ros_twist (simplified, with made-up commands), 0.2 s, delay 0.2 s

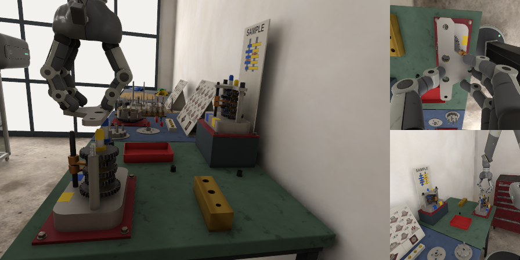R 338 -214 230, -2 0 -100, -98 17 2, 54, tips 0 -32 175, 30 24 176, 0 46 179, -30 23 176. Base. Camera 356 -711 300, 37 89 -25, 93 -37 8

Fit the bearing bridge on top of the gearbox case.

twist: {linear: {x: -0.002, y: -0.003, z: -0.029}, angular: {x: 0.00, y: 0.00, z: 0.00}}
gripper: {position: 0.039}
thumb: {thumb_x: 0.000, thumb_y: 0.000, thumb_z: 0.000}
index: {index_x: 0.000, index_y: 0.000, index_z: 0.000}
middle: {middle_x: 0.000, middle_y: 0.000, middle_z: 0.000}
ring: {ring_x: 0.000, ring_y: 0.000, ring_z: 0.000}
cmd_vel: {linear: {x: 0.000, y: 0.000}, angular: {z: 0.00}}
